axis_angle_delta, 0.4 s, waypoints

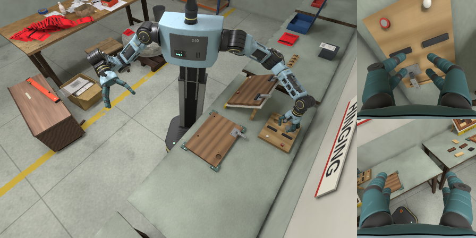R 467 -257 415, 58 63 -51, 62 -75 -22, 112, tips 19 -66 131, 19 66 131, -19 66 131, -19 -66 131. L 221 640 79, 0 -1 -100, -73 -68 1, 40, tips 18 28 131, 19 -28 131, -19 -28 131, -19 28 131. Base. Camera 983 154 1067, -56 -15 -81, -21 98 -3

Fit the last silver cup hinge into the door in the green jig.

right position: 0.0 0.0 0.0; rotation: -0.91 0.08 -0.40 0.1
left position: -4.8 6.7 -1.2; rotation: 0.04 0.02 1.00 20.4; thumb: 0.0 0.0 0.0; index: 0.0 -0.1 0.0; middle: 0.0 0.0 0.0; ring: 0.0 0.0 0.0
base: 0.0 0.0 0.0
